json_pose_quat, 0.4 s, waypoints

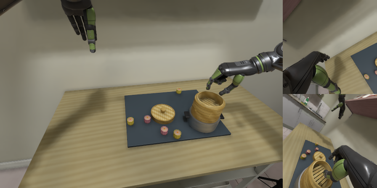R 444 -415 211, 15 28 -95, 47 82 32, 24, tips 15 20 124, 15 74 125, 6 43 74, -10 41 65, -21 39 59. L 565 5 388, 0 0 -100, -100 0 0, 96, tips 15 12 123, 21 -106 124, 4 -106 125, -13 -107 122, -28 -104 102. Base. Camera 105 -26 517, 77 -21 -61, -26 -96 0
{"right": {"position": [0.444, -0.415, 0.211], "rotation": [0.038, 0.255, 0.953, 0.159], "gripper": 0.024, "thumb": [0.015, 0.020, 0.124], "index": [0.015, 0.074, 0.125], "middle": [0.006, 0.043, 0.074], "ring": [-0.010, 0.041, 0.065], "little": [-0.021, 0.039, 0.059]}, "left": {"position": [0.565, 0.005, 0.388], "rotation": [0.000, -0.707, 0.707, 0.001], "gripper": 0.096, "thumb": [0.015, 0.012, 0.123], "index": [0.021, -0.106, 0.124], "middle": [0.004, -0.106, 0.125], "ring": [-0.013, -0.107, 0.122], "little": [-0.028, -0.104, 0.102]}, "base": [0.000, 0.000, 0.000]}

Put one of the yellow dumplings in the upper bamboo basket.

{"right": {"position": [0.488, -0.262, 0.166], "rotation": [0.017, 0.257, 0.963, 0.076], "ring": [-0.010, 0.040, 0.065]}, "left": {"position": [0.566, 0.005, 0.388]}}
